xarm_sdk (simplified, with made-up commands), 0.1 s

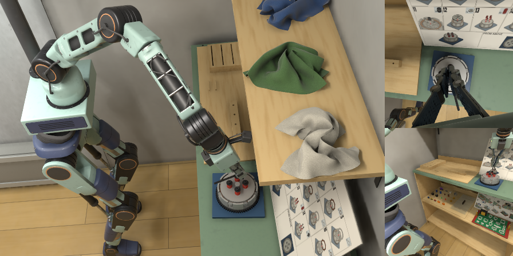R 567 -383 1003, 34 10 -93, 29 -96 1, 4. Base. Camera 476 -1106 2109, -2 63 -77, 99 -8 -9
arm.set_servo_cartesian([566.9, -382.8, 1002.8, 179.7, -20.8, 16.8])
arm.set_gripper_position(23)
base.move(0.0, 0.0, 0.0)

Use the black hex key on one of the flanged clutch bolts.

arm.set_servo_cartesian([539.9, -383.7, 1004.8, 180.7, -21.4, 28.9])
arm.set_gripper_position(0)
base.move(-0.2, 0.1, 0.0)
